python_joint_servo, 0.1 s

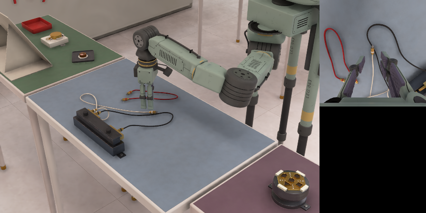R joints -35 97 77 116 -102 -98 -32, 618 -173 58, 0 0 -100, 77 64 0, 42. Torso joints 591. Base. Camera 1411 983 938, -49 -68 -54, -80 60 -2
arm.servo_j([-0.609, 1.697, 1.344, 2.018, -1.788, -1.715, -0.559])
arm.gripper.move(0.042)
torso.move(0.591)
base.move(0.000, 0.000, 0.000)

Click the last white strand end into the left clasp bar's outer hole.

arm.servo_j([-0.604, 1.680, 1.367, 2.029, -1.760, -1.703, -0.564])
arm.gripper.move(0.017)
